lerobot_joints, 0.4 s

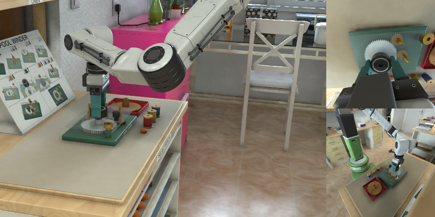R joints -60 50 89 99 -51 -97 -43, 749 3 88, 0 0 -100, 11 -99 0, 55. Torso joints 513. Base. Camera 281 1294 554, 19 -93 -32, -98 -21 3
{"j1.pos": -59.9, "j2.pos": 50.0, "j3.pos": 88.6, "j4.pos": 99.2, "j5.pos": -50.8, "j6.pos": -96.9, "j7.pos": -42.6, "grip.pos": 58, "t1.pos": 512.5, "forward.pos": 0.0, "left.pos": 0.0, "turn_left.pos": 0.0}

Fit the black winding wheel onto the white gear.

{"j1.pos": -59.9, "j2.pos": 51.6, "j3.pos": 90.4, "j4.pos": 99.4, "j5.pos": -52.1, "j6.pos": -95.3, "j7.pos": -36.4, "grip.pos": 48, "t1.pos": 512.0, "forward.pos": -0.1, "left.pos": 0.1, "turn_left.pos": 0.0}
